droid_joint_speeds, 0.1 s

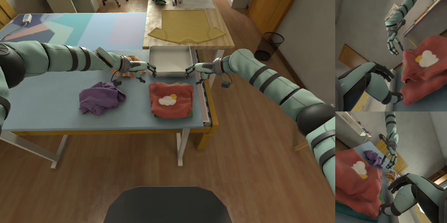R joints 58 41 -48 66 123 -53 -43, 614 -111 893, 14 32 -94, 37 86 34, 39, tips 12 13 104, 18 65 106, 4 65 105. L joints 91 42 -114 63 9 33 68, 622 85 894, 13 -31 -94, -38 86 -33, 40, tips 12 -13 105, 18 -65 105, 3 -66 105. Torso joints 257. Base. Head 0 50. Camera 127 0 1371, 55 0 -83, 0 -100 0

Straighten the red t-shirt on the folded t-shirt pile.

[0.08, -0.21, 0.11, -0.52, 0.22, -0.29, -0.32, 0.50, 0.000, 0.000, 0.000, 0.000, 0.000, 0.000, 0.000, 0.000, 0.000, -0.09, -0.17, -0.04, -0.43, -0.11, 0.34, -0.05, 0.50, 0.000, 0.000, 0.000, 0.000, 0.000, 0.000, 0.000, 0.000, 0.000, 0.000, 0.000, 0.000, 0.00, 0.00, 0.00]
